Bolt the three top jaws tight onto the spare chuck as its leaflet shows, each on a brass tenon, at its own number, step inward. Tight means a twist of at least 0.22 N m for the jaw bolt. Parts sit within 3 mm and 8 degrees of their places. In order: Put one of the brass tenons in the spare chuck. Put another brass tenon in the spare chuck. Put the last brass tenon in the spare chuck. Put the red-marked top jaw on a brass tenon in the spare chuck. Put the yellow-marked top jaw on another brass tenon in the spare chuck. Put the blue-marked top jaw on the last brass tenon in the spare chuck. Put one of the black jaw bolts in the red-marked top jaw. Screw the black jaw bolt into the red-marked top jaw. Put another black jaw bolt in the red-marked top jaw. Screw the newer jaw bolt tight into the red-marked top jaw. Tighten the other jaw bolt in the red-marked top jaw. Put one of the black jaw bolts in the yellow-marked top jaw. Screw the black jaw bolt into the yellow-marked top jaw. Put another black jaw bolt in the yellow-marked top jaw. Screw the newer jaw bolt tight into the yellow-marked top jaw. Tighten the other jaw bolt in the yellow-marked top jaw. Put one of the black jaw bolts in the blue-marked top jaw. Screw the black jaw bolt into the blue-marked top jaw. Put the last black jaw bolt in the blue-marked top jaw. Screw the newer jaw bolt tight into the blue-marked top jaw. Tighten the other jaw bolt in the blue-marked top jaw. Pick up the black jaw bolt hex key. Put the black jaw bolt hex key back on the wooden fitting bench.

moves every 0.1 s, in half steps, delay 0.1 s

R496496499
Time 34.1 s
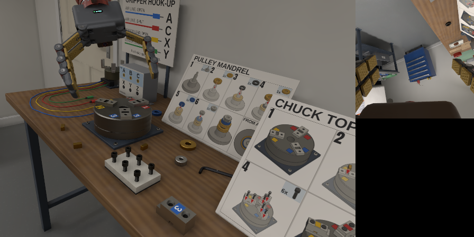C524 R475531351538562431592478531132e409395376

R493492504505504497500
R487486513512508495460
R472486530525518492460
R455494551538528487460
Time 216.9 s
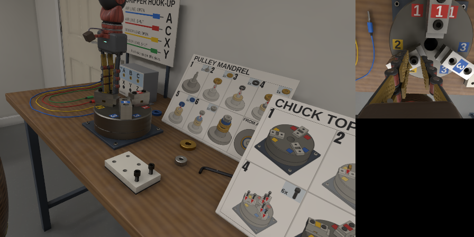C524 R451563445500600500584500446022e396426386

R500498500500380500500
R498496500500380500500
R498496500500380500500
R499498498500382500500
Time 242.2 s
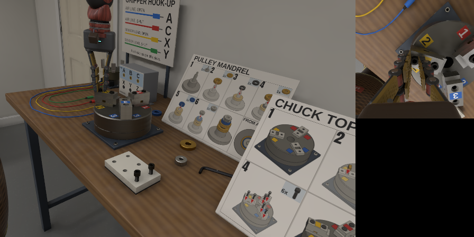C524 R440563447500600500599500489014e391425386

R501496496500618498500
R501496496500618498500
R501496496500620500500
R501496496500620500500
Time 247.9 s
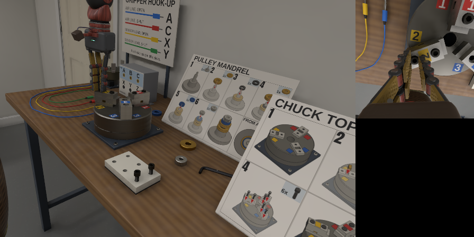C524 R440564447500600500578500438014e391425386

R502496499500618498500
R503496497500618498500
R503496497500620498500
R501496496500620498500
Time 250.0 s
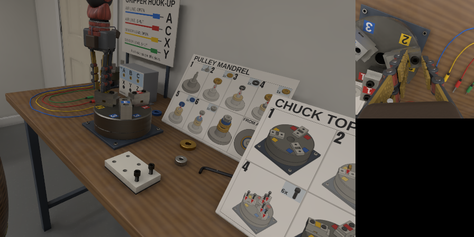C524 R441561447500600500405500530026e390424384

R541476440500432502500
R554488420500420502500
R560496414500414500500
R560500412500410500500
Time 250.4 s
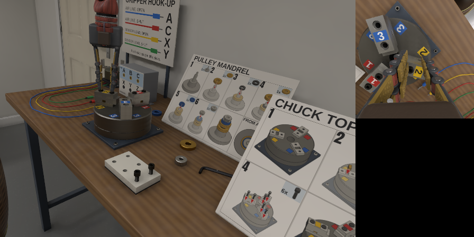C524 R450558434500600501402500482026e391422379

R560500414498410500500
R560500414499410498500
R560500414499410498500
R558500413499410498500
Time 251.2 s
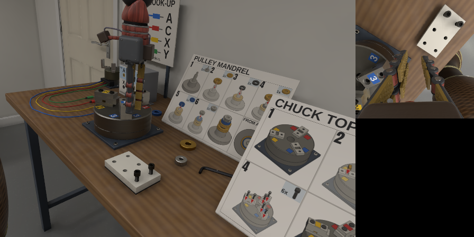C524 R479559395499600501504501400026e404424366

R558512415499410498500
R552528422499412498500
R547544431499416498500
R533554450499426498500
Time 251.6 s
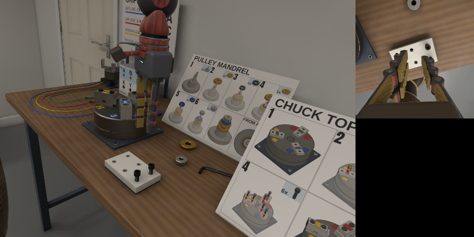C524 R489564380499600501558501418026e411426362

R517554471499440498500
R505542489499458498500
R499528496499472498500
R498512500499486498500
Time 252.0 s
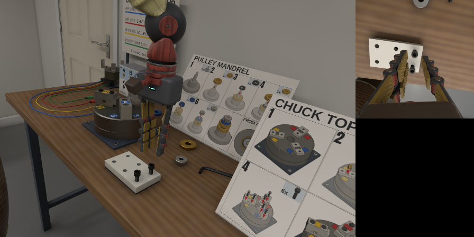C524 R494575374500600500585500447026e420432360

R498502500
R498496500500500500500
hold
hold
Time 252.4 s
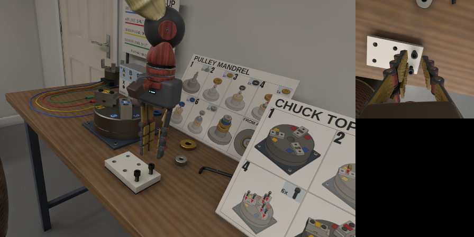C524 R494576374500600500587500451026e421433361

R497510497
R497522497
R497532497
R497534497
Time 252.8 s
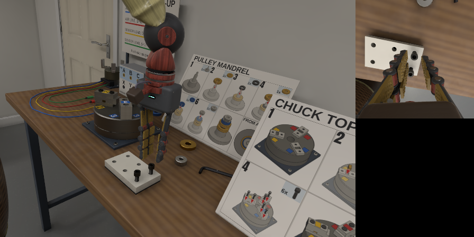C524 R494581374500600500587500451026e423435361

R497526497
R498514500500500498474
R496506499
R496504499
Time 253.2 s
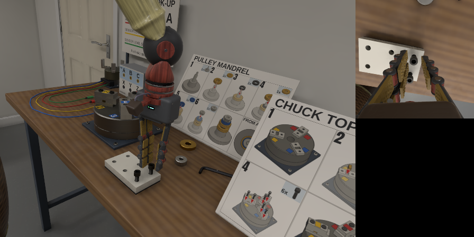C524 R494586374500600500587500451026e425438361

hold
hold
hold
hold
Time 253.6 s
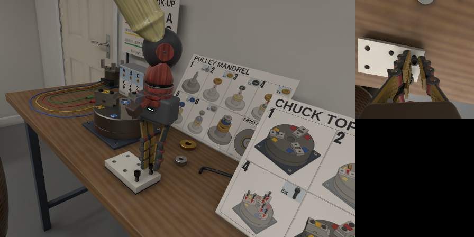C524 R494586374500600500587500451014e426438361

hold
hold
R496478499
R496456499
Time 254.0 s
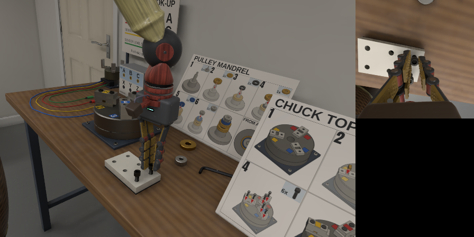C524 R493586374500600500587500451014e426438361

R495426503500498500500
R491406510500490500500
R485404521500460502500
R478418532500426502500
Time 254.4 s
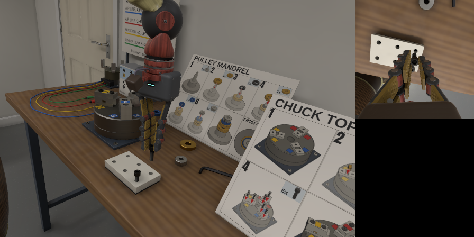C524 R492570376501600500590499457014e418431360

R473432543500410502500
R468442554500408502500
R465454561501408502500
R459464566502406500500
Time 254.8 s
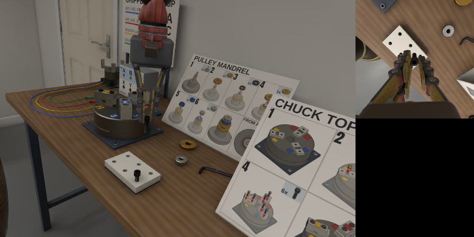C524 R487556386501600499598500521014e407424362

R457474568502406500500
R456480570502408500500
R456486572501408502500
R456486572501408502500
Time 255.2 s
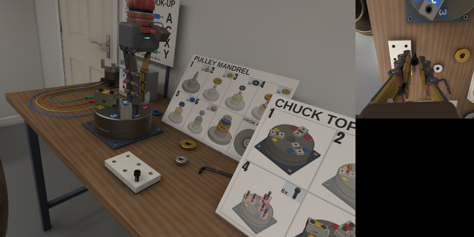C524 R476551403500600499554500584014e399421367

R456488570502410500500
R459490566502414500500
R464496555502426500500
R473500543502440500500
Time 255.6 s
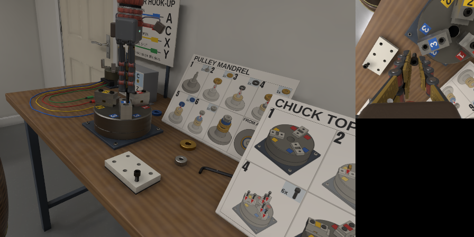C524 R469550416501600499499501600014e396421370

R481506526501458502500
R489510512501474502500
R495508503502488500500
hold
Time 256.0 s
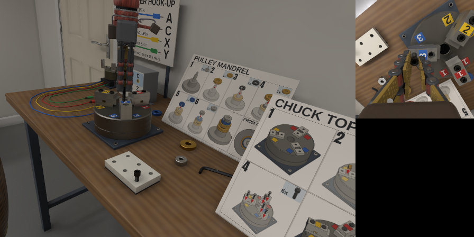C524 R466553421500600500471500596014e396421373

hold
hold
hold
R502500499
R504502499
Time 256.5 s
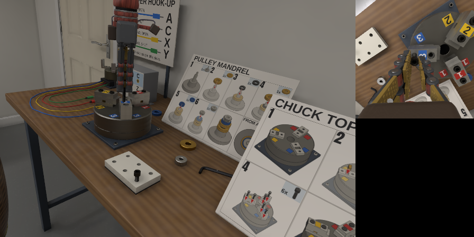C524 R465553421500600500471500596014e396421373

R506504499
R506504499
R502506499
R499506498
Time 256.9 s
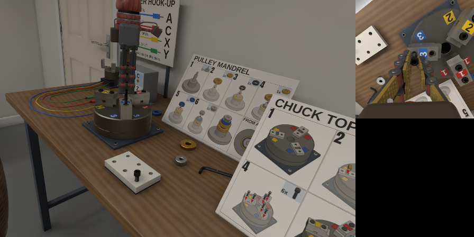C524 R467554421500600500471500596014e398422374

R497508497
R497508497
R496508499
R498508500
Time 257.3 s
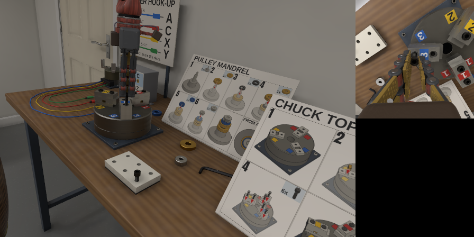C524 R467556421500600500471500596014e399423375

R498508500
R499508498
R497506497
R496506499
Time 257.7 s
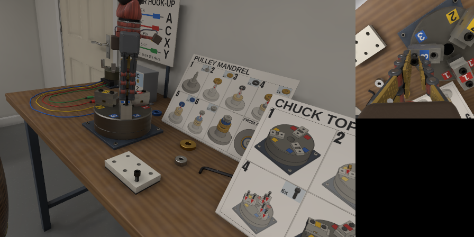C524 R468559421500600500471500596014e400424375

R496508499
R496508499
R498508500
R498508500
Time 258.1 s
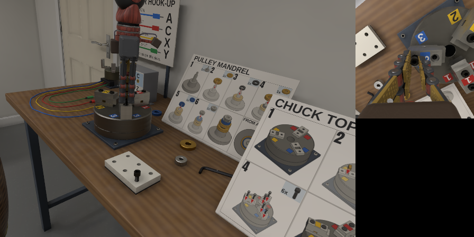C524 R467562421500600500471500596014e401425376

R499508498
R499506498
R499496498
hold
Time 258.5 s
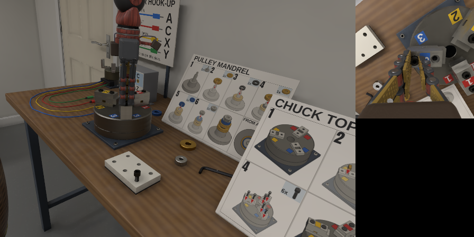C524 R467563421500600500471500596013e402425377

hold
hold
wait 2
R499496496500548500500
R499496496500598500500
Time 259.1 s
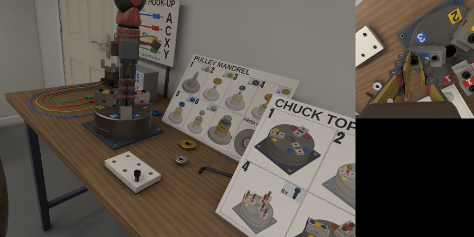C524 R467563421500600500471500596013e402425377

R499496496498616500500
R499496496498618500500
R499496496498618500500
R499496496498618500500
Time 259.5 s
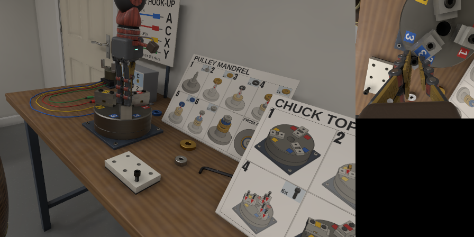C524 R467563421500600500548500588013e402425376

R499498496498618500500
R499498496498620500500
R499498496498620500500
R497498495498618500500
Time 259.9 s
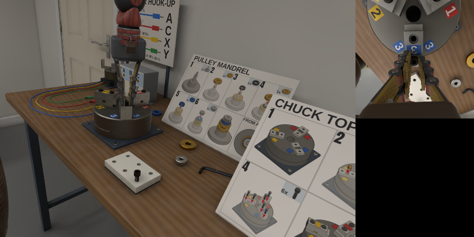C524 R468563421500600500600500508013e402425377

R497498495500618500500
R497498495500620500500
R497498495498620500500
R497498495498618500500
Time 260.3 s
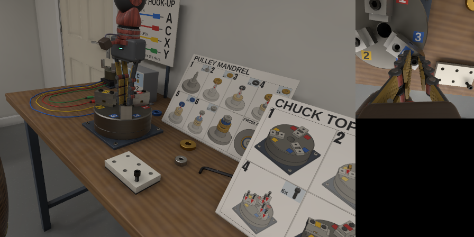C524 R468563421500600501577500436013e402425376

R497498497498618500500
R497498497500618500500
R497498497500618500500
R497498497500618500500
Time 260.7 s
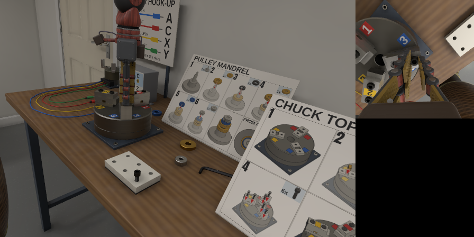C524 R467563421500600500488500401013e402425376

R497498497498618500500
R497498497498618500500
R497496497500618500500
R499494498500618500500
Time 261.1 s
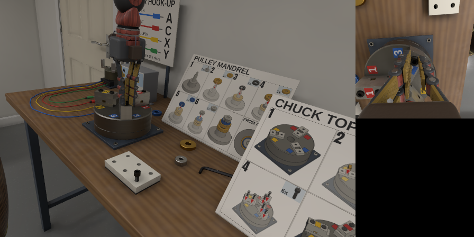C524 R467563421500600500422500438013e402425376

R499494498498618500500
R499492498498616500500
R499492498498616500500
R499490498499610498500
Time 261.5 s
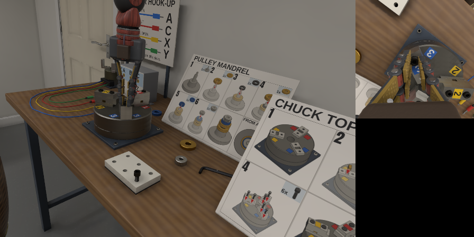C524 R467563421500600500402500520013e402425376

R499490498499570498500
hold
R499490498500504500500
hold
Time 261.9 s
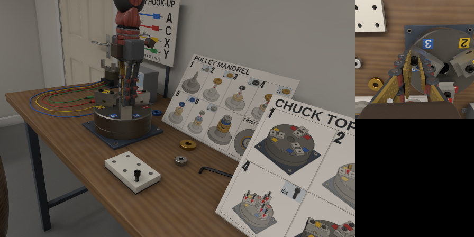C524 R467563421500600500426500567013e401425376

hold
R499492498500494500510
R499492498500484500509
R499492498500446500500
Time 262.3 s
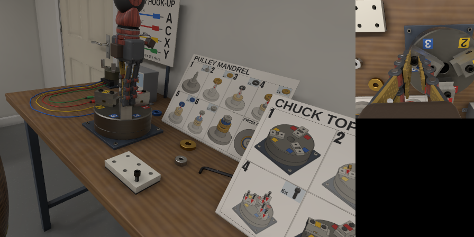C524 R467563421500600500426500567013e402425376

R499492498500404500500
R499496498500386500500
R498498500500382500500
R498498500500382500500
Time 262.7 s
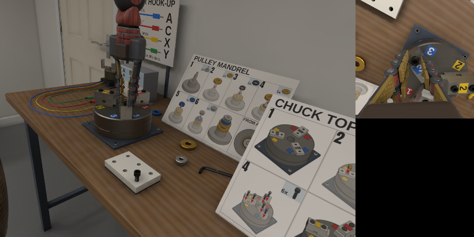C524 R467563421500600500401500513023e402425376

R496496499500384500500
R497496497500384500500
R497496497502382500500
R499496498502382500500
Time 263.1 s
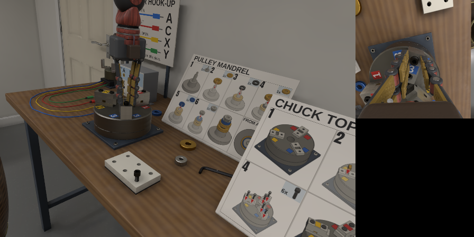C524 R467563421500600500427500432022e401425376

R498496500500384500500
R498498500500384500500
R498498500500382500500
R499496498500382500500
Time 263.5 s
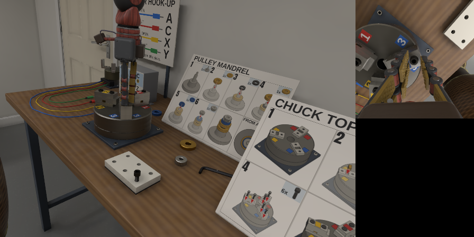C524 R467563421500600500506500400022e402425376

R499496498500384500500
R498496500500384500500
R498496500500382500500
R498496500500382500500
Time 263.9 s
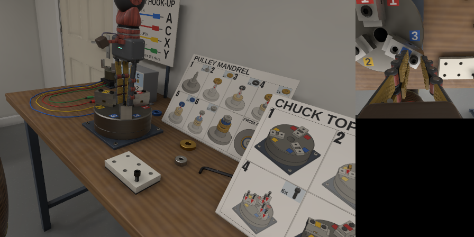C524 R468563421500600500580500441022e402425376

R498496500500384500500
R498496500500384500500
R496498499502382500500
R496498499502382500500
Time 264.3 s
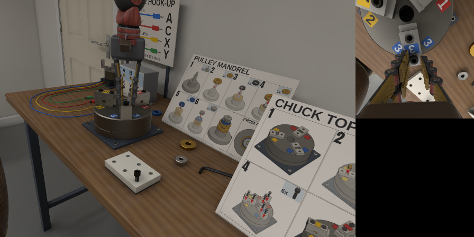C524 R468563421500600500597500524022e402425376

R496496499500384500500
R498496500500384500500
R498496500500382500478
R496496499500382500500
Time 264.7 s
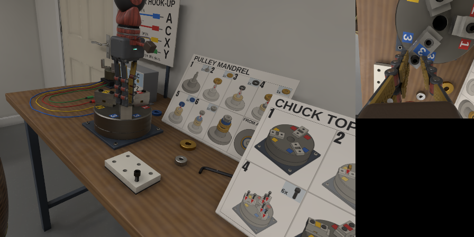C524 R467563421500600500543500590022e402425377

R496496499500392500500
R496496499502432500500
hold
R497496495500496500500
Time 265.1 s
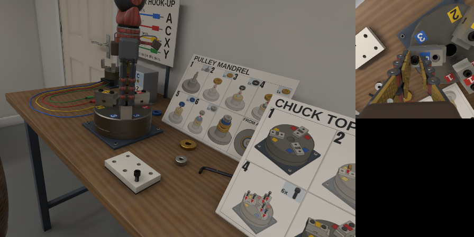C524 R467563421500600500472500596014e402425377

hold
hold
hold
R499496496498550500500
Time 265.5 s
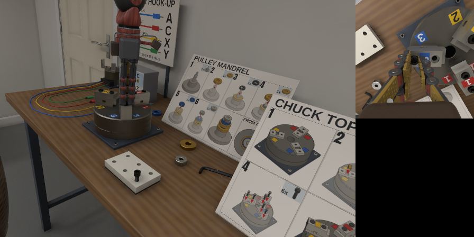C524 R467563421500600500470500595013e402425376

R499496496498600500500
R499496496498620500500
R499496496498620500500
R499496496498620500500
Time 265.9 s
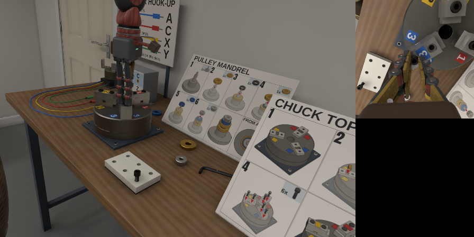C524 R468563421500600501547500588013e402425376

R497496495498622500500
R497496495498622500500
R497496495498620500500
R497496495498620500500
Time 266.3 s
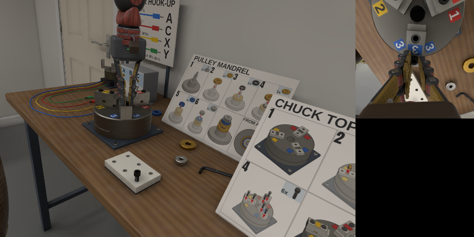C524 R468563421500600500596500529013e402425376

R497496495500620500500
R497496495500622500500
R497496497498622500500
R497496497498620500500
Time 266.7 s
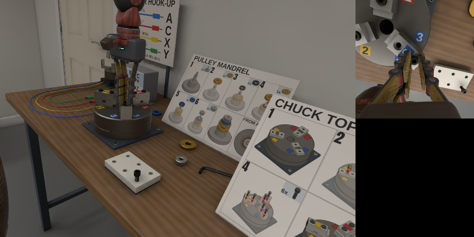C524 R468563421500600500583500444013e401425376

R497496497500620500500
R497496497500620500500
R497496497500620500500
R497496497500620500500
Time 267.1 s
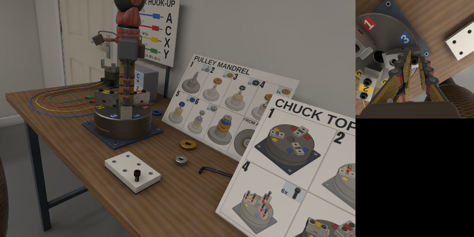C524 R467563421500600500508500400013e402425376

R499496498500620500500
R499496498500620500500
R499496498498618500500
R499496498498618500500
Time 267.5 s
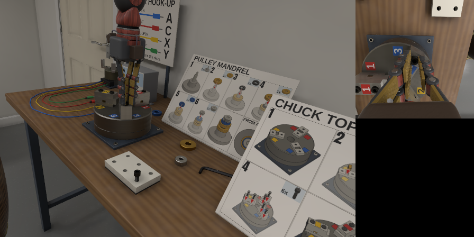C524 R467563421500600500428500431013e402425376

R499496498499620498500
R499496498499620498500
R499496498498620500513
R499496498500620500500
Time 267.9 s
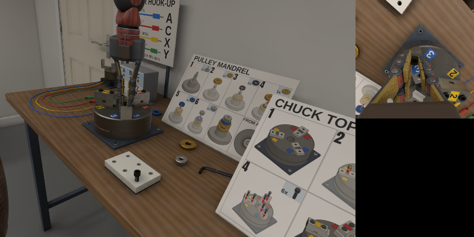C524 R467563421500600500401500513013e402425376

R499496498500610498500
R499496498499570498500
hold
R499496498
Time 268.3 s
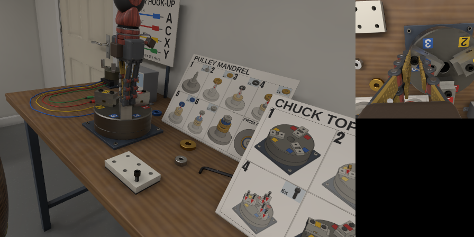C524 R467563421500600500429500570021e402425376

R498498500500500500500
hold
R496496499
hold
hold
